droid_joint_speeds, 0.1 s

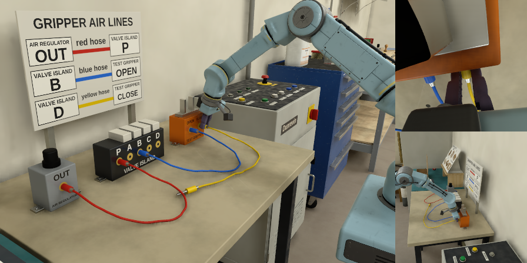R joints 19 52 18 79 -30 39 -5, 722 -91 58, 30 0 -95, 0 -100 0, 13. Torso joints 531. Base. Camera 83 876 436, 53 -78 -33, -82 -57 1

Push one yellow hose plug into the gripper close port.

[-0.01, 0.05, 0.00, -0.11, -0.01, 0.07, -0.04, 1.00, 0.000, 0.000, 0.000, 0.00]
